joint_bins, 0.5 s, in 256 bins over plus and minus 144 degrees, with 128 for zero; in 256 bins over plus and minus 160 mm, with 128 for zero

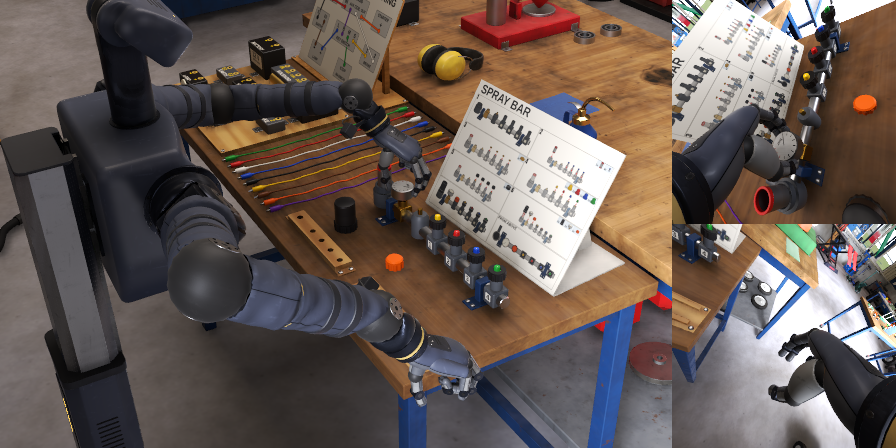R joints 35 120 -69 132 47 -24 63, 337 -467 982, 1 1 -100, 98 -18 1, 48, tips 15 15 125, 24 78 125, 6 78 126, -10 40 66, -21 39 59. L joints 61 37 -62 88 69 -62 -4, 613 128 957, 0 1 -100, -69 72 1, 43, tips 15 -18 124, 23 -77 125, 6 -77 125, -10 -41 58, -21 -41 52. Torso joints 739. Base. Camera -232 -1348 1985, 35 76 -55, 89 -45 -5

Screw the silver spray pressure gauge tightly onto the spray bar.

128 128 128 128 128 128 128 126 128 128 128 128 128 128 128 128 128 128 128 128 128 128 128 135 116 129 100 151 106 67 77 128 128 128 128 128 128 128 128 128 127 127 127 128 127 127 128 128 128 128
